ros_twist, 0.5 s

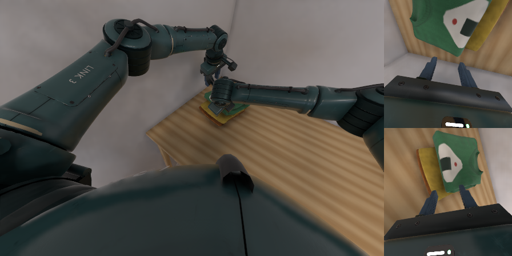R 546 -12 885, 61 -10 -78, 62 -55 55, 53. L 680 63 919, 33 0 -94, -76 59 -27, 52. Base. Head 14 53. Camera 101 18 1278, 59 15 -79, 25 -97 0

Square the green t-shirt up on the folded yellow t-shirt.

right_twist: {linear: {x: 0.005, y: -0.002, z: -0.005}, angular: {x: 0.27, y: 0.29, z: 0.00}}
right_gripper: {position: 0.050}
left_twist: {linear: {x: -0.030, y: 0.031, z: -0.042}, angular: {x: 0.11, y: 0.10, z: -0.07}}
left_gripper: {position: 0.049}
cmd_vel: {linear: {x: 0.000, y: 0.000}, angular: {z: 0.000}}
head: {pan: 0.00, tilt: 0.00}
